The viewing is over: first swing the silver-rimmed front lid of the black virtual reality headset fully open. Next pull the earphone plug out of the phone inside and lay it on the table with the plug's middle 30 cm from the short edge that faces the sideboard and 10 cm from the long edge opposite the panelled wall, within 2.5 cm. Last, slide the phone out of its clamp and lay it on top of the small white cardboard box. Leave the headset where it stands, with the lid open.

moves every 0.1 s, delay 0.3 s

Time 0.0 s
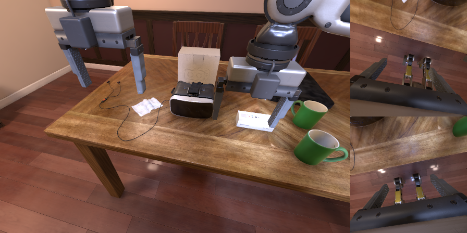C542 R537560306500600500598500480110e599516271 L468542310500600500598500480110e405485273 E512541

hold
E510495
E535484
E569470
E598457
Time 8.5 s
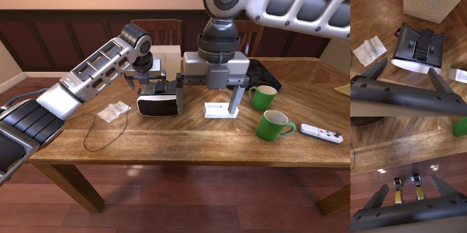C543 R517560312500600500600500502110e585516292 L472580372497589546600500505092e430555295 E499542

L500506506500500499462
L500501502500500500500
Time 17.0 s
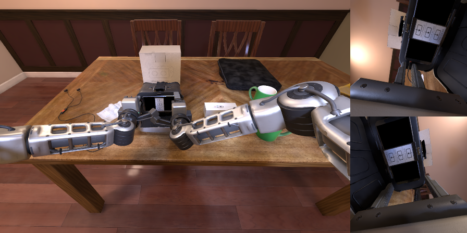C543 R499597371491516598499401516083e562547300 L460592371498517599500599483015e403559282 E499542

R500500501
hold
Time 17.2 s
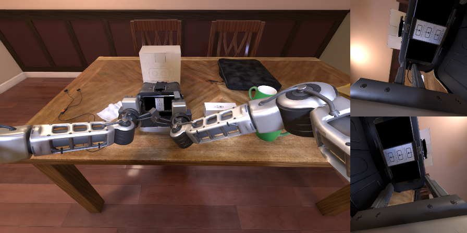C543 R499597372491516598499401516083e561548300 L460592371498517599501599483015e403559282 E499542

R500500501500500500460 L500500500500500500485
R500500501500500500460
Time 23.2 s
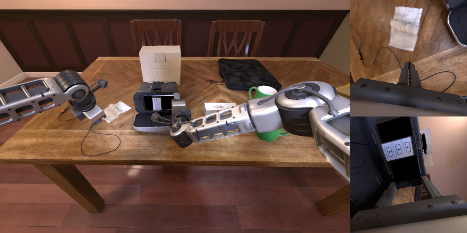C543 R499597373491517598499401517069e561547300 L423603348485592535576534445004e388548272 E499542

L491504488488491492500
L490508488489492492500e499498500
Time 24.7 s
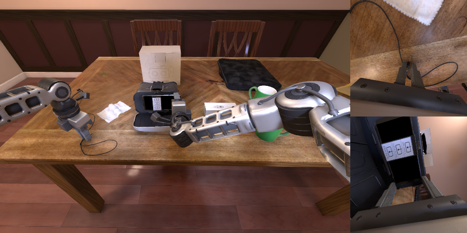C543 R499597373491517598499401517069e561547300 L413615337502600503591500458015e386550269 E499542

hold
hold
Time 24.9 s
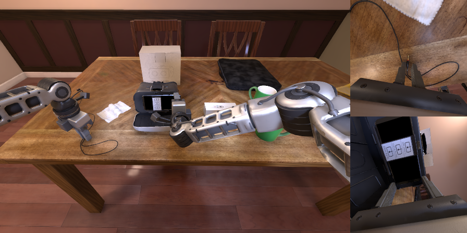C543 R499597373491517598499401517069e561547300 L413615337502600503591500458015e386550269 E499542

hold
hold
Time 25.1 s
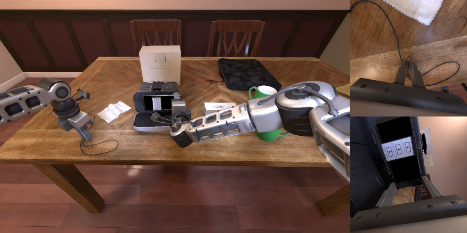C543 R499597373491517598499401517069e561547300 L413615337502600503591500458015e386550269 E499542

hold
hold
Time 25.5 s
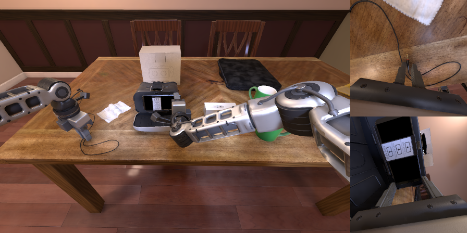C543 R499597373491517598499401517069e561547300 L413615337502600503591500458015e386550269 E499542

hold
L500490500500500500540
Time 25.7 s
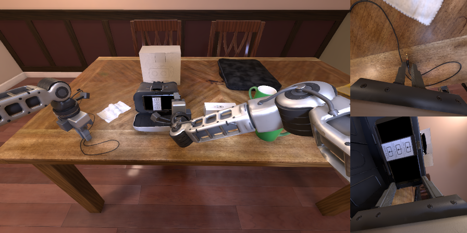C543 R499597373491517598499401517069e561547300 L413615337502600503591500458015e386550269 E499542

L500477501500500500540
L502462502501500500537
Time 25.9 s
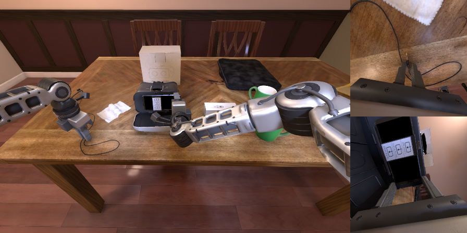C543 R499597373491517598499401517069e561547300 L413615337502600503591500458015e386550269 E499542

L505454504502499500500
L516455512504496499500
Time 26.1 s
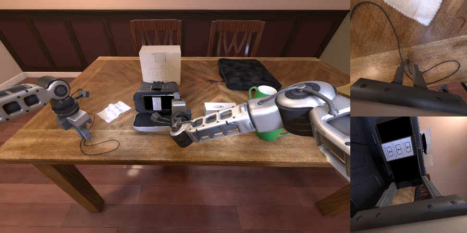C543 R499597373491517598499401517069e561547300 L413610338502600503591500458051e386548269 E499542

L527463521507492498500
L536473527510490498500
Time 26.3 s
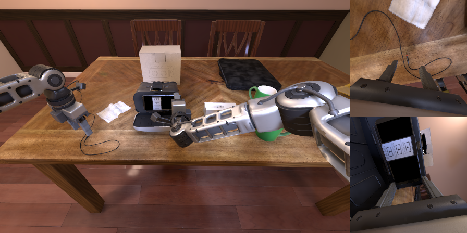C543 R499597373491517598499401517069e561547300 L413602338502600504591500458058e385547269 E499542

L540481530511489498500e519493521
L541484532512489498500
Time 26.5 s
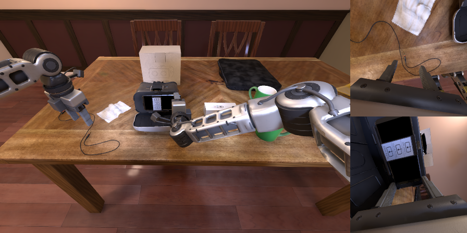C543 R499597373491517598499401517069e561547300 L418593341502600508592501462058e386544270 E499542

L541484532512489497500
L541484532512489497500
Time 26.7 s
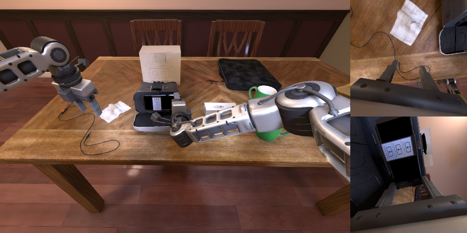C543 R499597373491517598499401517069e561547300 L426588348503599516595502470058e389543274 E499542

L541483532512489498500
L541483531512489498500
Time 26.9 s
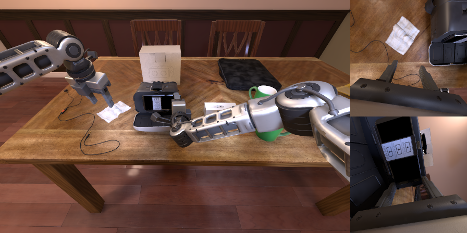C543 R499597373491517598499401517069e561547300 L437583357503596527598503480058e397541282 E499542

L540485530512489497500
L541491526510491498500
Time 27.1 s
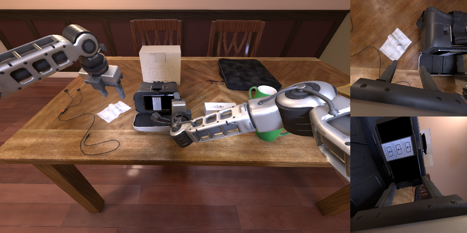C543 R499597373491517598499401517069e561547300 L446580364501593536599503489058e404540287 E499542

L542498521507494499500e538496516
L542506515504497499500e536499512
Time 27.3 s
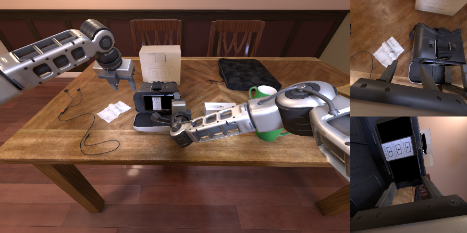C543 R499597373491517598499401517069e561547300 L455576371500590544600501498058e411539291 E499542

L539511510e534502509
L529517506
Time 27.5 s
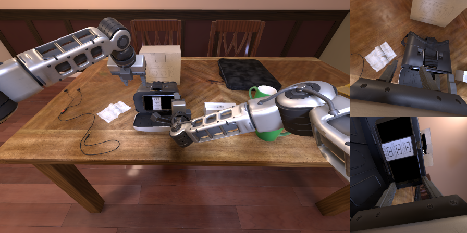C543 R499597373491517598499401517069e561547300 L462575374498588548600501502058e415539293 E499542

L518519503
L507517501
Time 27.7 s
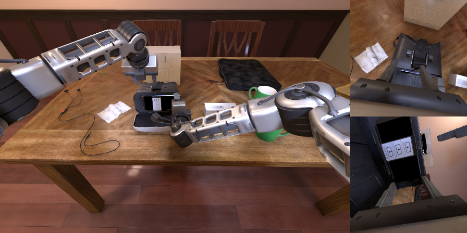C543 R499597373491517598499401517069e561548300 L473578378498587550600500504058e427539297 E499542

L502512500
L500509500
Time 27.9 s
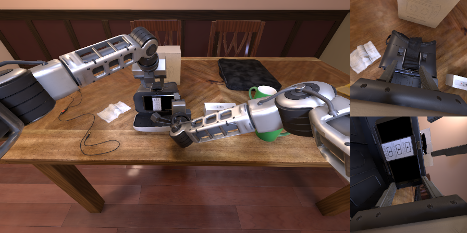C543 R499597373491517598499401517069e561548300 L477581379498587550600500504058e430540297 E499542

L500510500
hold
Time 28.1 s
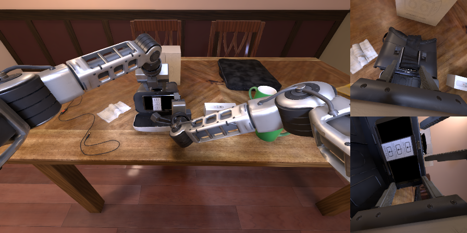C543 R499597373491517598499401517069e561548300 L478585379498587550600500504058e432542297 E499542

hold
R500500498500501500500 L500511500
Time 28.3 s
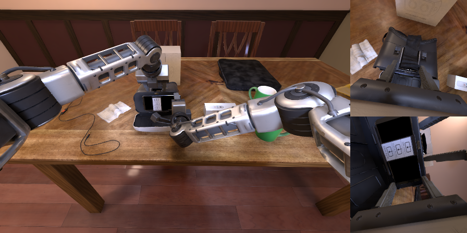C543 R499597373491517598499401517069e561548300 L478585379498586551600500504058e432543298 E499542

R501499497500502500500
R503499497500502500500
R507499497
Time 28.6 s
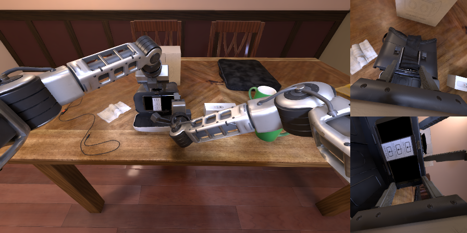C543 R499597373491517598499401517069e561548301 L478585379498586551600500504058e432543298 E499542

R511499498500501501500
R514498500500500500500
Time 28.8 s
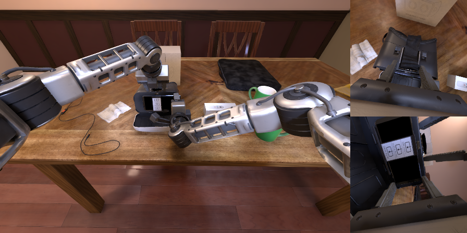C543 R500597372494517598498401517069e560548301 L478585379498586551600500504058e432543298 E499542

R517496501500499498500
R520494501500498497500e518488499
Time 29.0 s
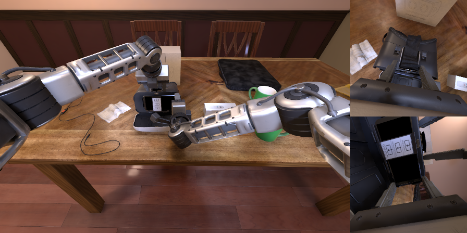C543 R501597372495517598498401517069e561548300 L478585379498586551600500504058e432543298 E499542

R522492502500498495500e518484499
R523490503501498493500e521485497
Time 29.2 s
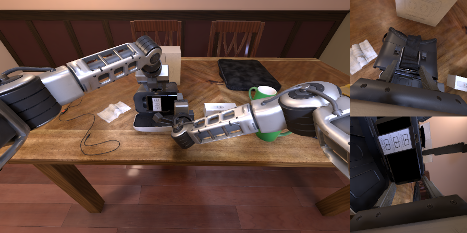C543 R504596372496517598498401517069e563547300 L478585379498586551600500504058e432543298 E499542

R526491503501498493500e527492494
R529492503500498494500e530495492
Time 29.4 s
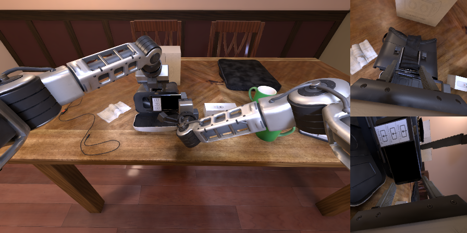C543 R508595372495517598495402517069e567545300 L478585379498586551600500504058e432543298 E499542

R527494503500499496500
R522495503501499497500
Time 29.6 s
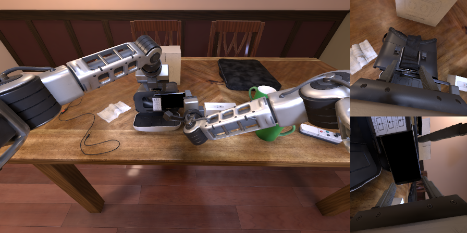C543 R514593373494517598488402516069e574541299 L478585379498586551600500504058e432543298 E499542

R513497503
R504499502
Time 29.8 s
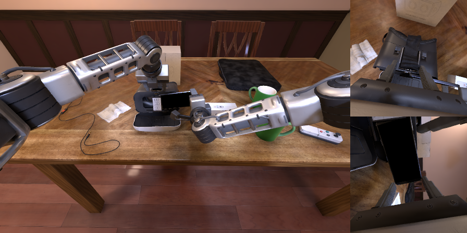C543 R518591373494518598485403517069e577540298 L478584379498586551600500504058e432543298 E499542

R501500502
hold
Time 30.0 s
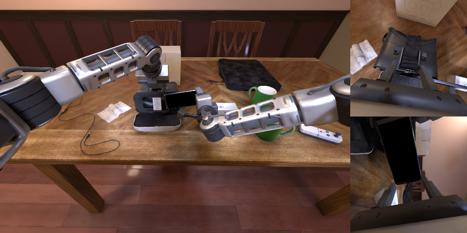C543 R523590373493517598482403516069e582539297 L478584379498586551600500504058e432543298 E499542

R502500501 L500509500
R510497498498502501500 L500502499
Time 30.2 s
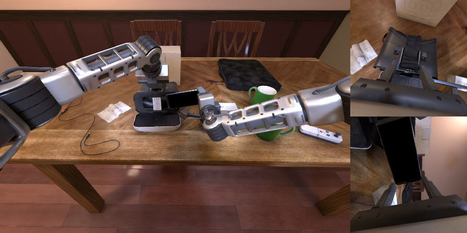C543 R524590373493517598482403516069e582539297 L478584379498586551600500504058e432543298 E499542

R520494493495502501500 L499492497
R531491488491503503500 L496478492
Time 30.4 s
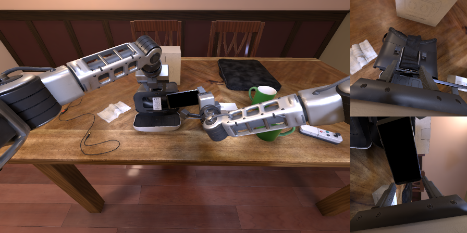C543 R524590373493517598482403516069e582539297 L478584379498586551600500504058e432543298 E499542

R538489485488504504500e537485478 L491467488
R532493490485505504500e530486481 L481473483e472486495
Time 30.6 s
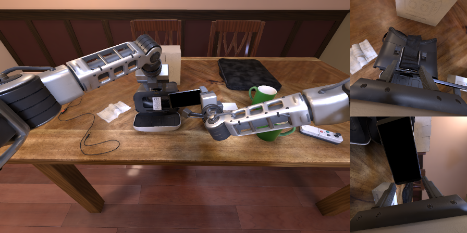C543 R527589372495520598482403518069e584538295 L478584379498587550600500504058e432542297 E499542

R523500496484505504500e516487488 L471482479
R517504500484505505500e506486494 L466488477
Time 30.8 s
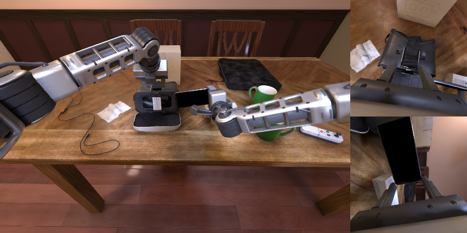C543 R535587369497527596485405527069e591534292 L477578377498586550600500504058e430541297 E499542

R516505502485506505500 L468490478
R515505502484506505500 L475493483
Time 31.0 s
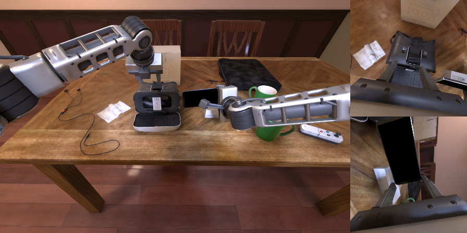C543 R542586367499539592489408538069e598531288 L472573373498586550600500504058e424538296 E499542

R514505501484505505500 L484495489
R514506500484505505500 L492498494
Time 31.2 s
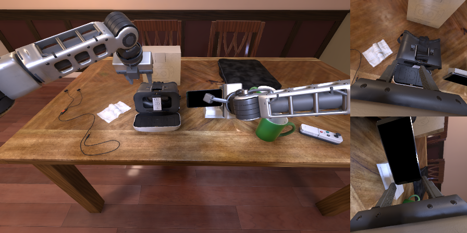C543 R546587368501550587493413550069e600528286 L465570367498586550600500504058e415537293 E499542

R514506500484506505500
R513505501484506505500
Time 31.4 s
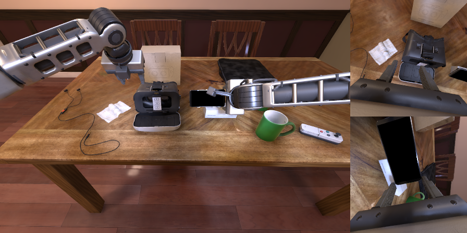C543 R549588368503560580498420560069e600525286 L460569364498586550600500504058e409537290 E499542

R514504500485505504500
R514504500485505505500
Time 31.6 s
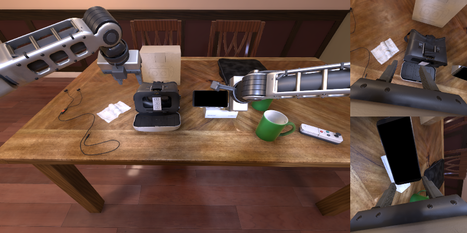C543 R552589368504570572504428570069e600523285 L459568363498586550600500504058e407537289 E499542

R513504500484506505500
R513504500484506505500e492500506
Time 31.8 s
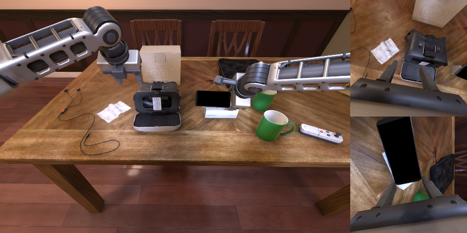C543 R556590368504580560510440579069e599521285 L459568363498587550600500504058e407537289 E499542

R513504499484505505500
R513503499484505505500
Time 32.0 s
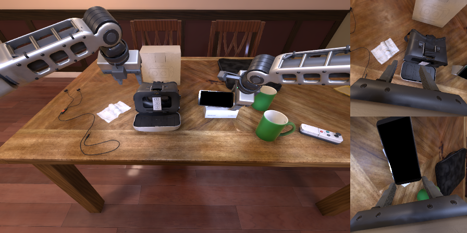C543 R558591368504585553514447584069e598521286 L459568363498587550600500504058e407537289 E499542

R512504499485505505500
R509505501486505504500
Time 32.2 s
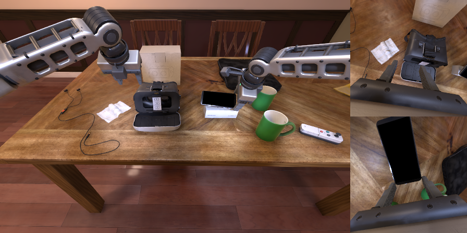C543 R561592368503591541519459589069e597521287 L459568363498587550600500504058e407537289 E499542

R507507502487505504500
R503508503488504503500
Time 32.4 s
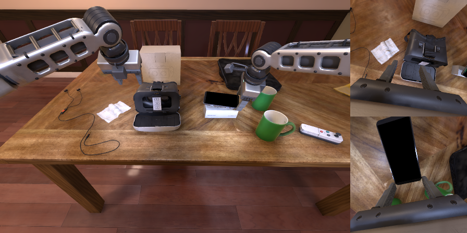C543 R564593368501596529524471593069e595522289 L459568363498587550600500504058e407537289 E499542

R501509503490504503500
R500508503492503502500
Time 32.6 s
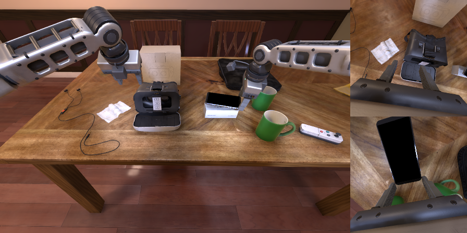C543 R566595369498599516529485594069e589526292 L459568363498587550600500504058e407537289 E499542

R500507503494502502500
R500504502497501501500
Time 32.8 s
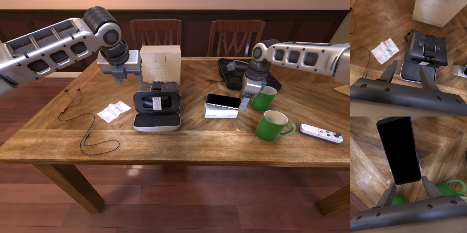C543 R566597369497600508532493595069e584530295 L459568363498587550600500504058e407537289 E499542

R500501500
L500500500
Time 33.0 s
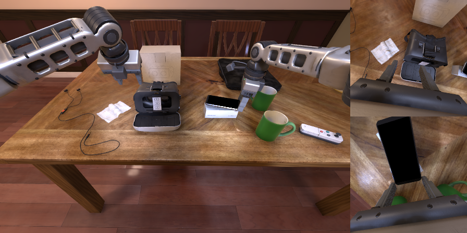C543 R566598370496600504533498594069e581531297 L459568363498587550600500504058e407537289 E499542

hold
hold
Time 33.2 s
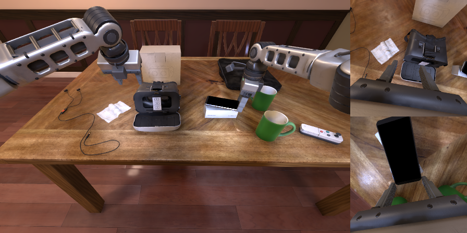C543 R566599370495600502533500594069e578533298 L459568363498587550600500504058e407537289 E499542

R499504501500500501500
R498510501
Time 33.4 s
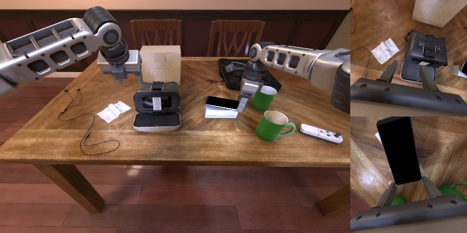C543 R566599370496600502533499594069e578533298 L459568363498587550600500504058e407537289 E499542

R498511500
R500507500500500500500
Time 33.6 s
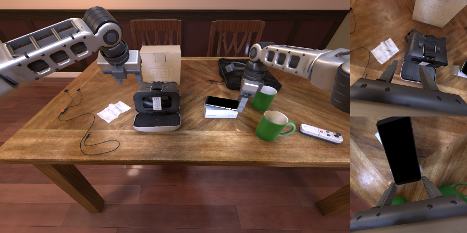C543 R566599370495600502533499594069e578533298 L459568363498587550600500504058e407537289 E499542

R501504500
hold
